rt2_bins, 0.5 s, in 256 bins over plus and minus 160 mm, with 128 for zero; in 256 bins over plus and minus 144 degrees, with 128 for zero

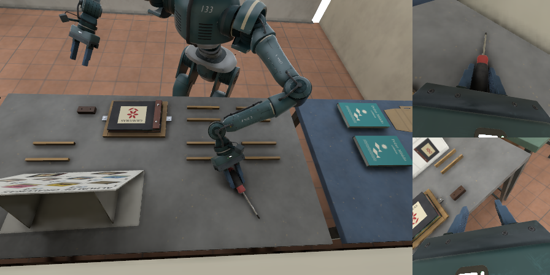R 452 -357 998, 70 0 -71, 0 -100 0, 60. L 525 456 878, 41 71 -57, 86 -50 -1, 33. Base. Camera 814 436 1583, -48 -21 -85, -51 86 7

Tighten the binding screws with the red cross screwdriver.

0 128 128 128 128 128 128 116 127 125 178 127 127 129 254 128 128 128
